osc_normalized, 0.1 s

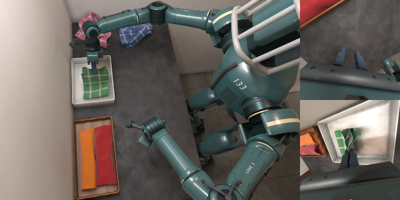R 626 -239 107, 10 34 -93, 2 -94 -34, 4. L 424 123 134, 1 -13 -99, -64 -76 9, 29. Camera 511 372 1063, -12 -40 -91, -99 15 6

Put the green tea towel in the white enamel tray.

[-0.002, -0.036, -0.041, 0.021, 0.003, 0.001, 1.00, 0.000, 0.000, 0.000, 0.000, 0.000, 0.000, 0.48]
